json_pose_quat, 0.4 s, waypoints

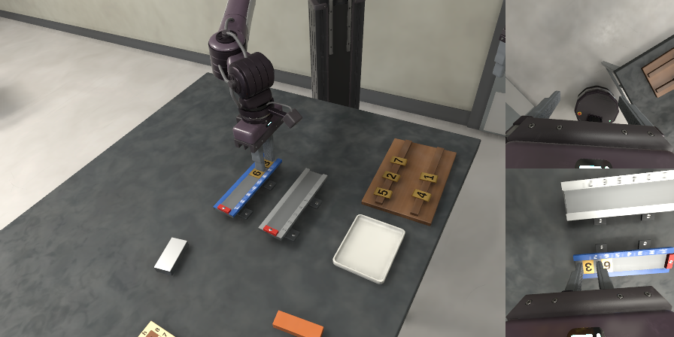R 534 -324 42, -1 0 -100, 76 -66 0, 25. L 494 229 148, 0 0 -100, 19 -98 0, 110. Camera 1165 -338 603, -74 -2 -68, 10 98 -14
{"right": {"position": [0.534, -0.324, 0.042], "rotation": [0.000, -0.910, -0.415, 0.003], "gripper": 0.025}, "left": {"position": [0.494, 0.229, 0.148], "rotation": [0.001, -0.995, -0.098, -0.001], "gripper": 0.110}}

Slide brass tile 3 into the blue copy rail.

{"right": {"position": [0.520, -0.312, 0.051], "rotation": [0.005, -0.910, -0.415, 0.002], "gripper": 0.030}, "left": {"position": [0.494, 0.228, 0.148], "rotation": [0.000, -0.995, -0.098, -0.001]}}
